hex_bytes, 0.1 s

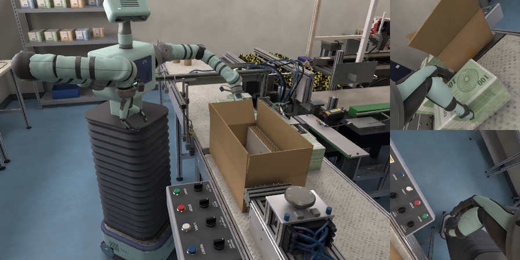R -192 445 914, 57 76 30, -68 65 -35, 24, tips 12 21 104, 18 58 105, 3 58 105. L 245 666 1507, 1 100 -5, -30 5 95, 77, tips 13 7 104, 18 -82 105, 3 -82 105. Base. Camera 780, 0 46 89, 100 0 0

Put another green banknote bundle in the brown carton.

8037FD804800800800B2F8008008008008008008008008007FE7FC7A88008008003A7800800800800800800800800800800800800
